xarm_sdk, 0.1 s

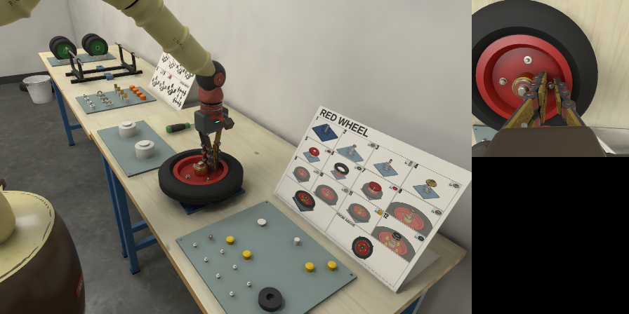R 568 286 67, 1 0 -100, 86 50 1, 12. Base. Camera 461 -579 612, 18 84 -52, 98 -19 3
arm.set_servo_cartesian([568.3, 285.6, 66.8, 179.7, 0.1, 120.2])
arm.set_gripper_position(80)
base.move(0.0, 0.0, 0.0)

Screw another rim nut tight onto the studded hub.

arm.set_servo_cartesian([573.8, 278.4, 67.0, 180.2, -0.1, 112.7])
arm.set_gripper_position(76)
